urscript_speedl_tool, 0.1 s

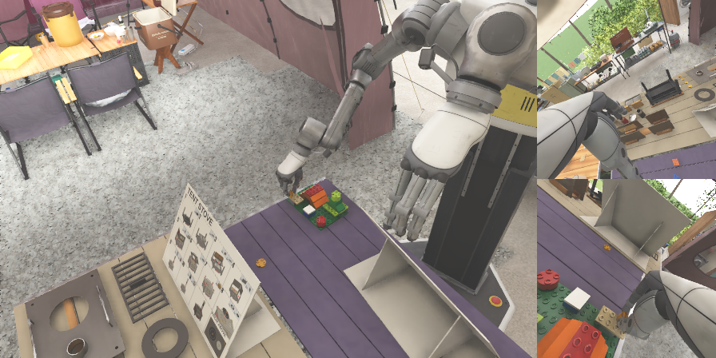R 8 998 1030, -1 100 -1, -81 -1 -59, 2, tips 17 38 134, 17 64 135, 7 49 68, -11 47 60. L 187 433 416, 0 100 0, 68 0 73, 104, tips 9 10 133, 25 -112 135, 7 -113 135, -11 -113 131. Base. Camera 1057, -5 67 74, 100 7 0

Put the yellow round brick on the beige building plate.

speedl(in_tool([0.003, -0.012, 0.001, 0.00, 0.00, 0.00]), a=5) # right
rq_move(255) # right
set_thumb([0.000, 0.000, 0.000]) # right
set_index([0.000, 0.000, 0.000]) # right
set_middle([0.000, 0.000, 0.000]) # right
set_ring([0.000, 0.000, 0.000]) # right
speedl(in_tool([0.000, 0.000, 0.000, 0.00, 0.00, 0.00]), a=5) # left
rq_move(0) # left
set_thumb([0.000, 0.000, 0.000]) # left
set_index([0.000, 0.000, 0.000]) # left
set_middle([0.000, 0.000, 0.000]) # left
set_ring([0.000, 0.000, 0.000]) # left
set_base([0.000, 0.000, 0.00])
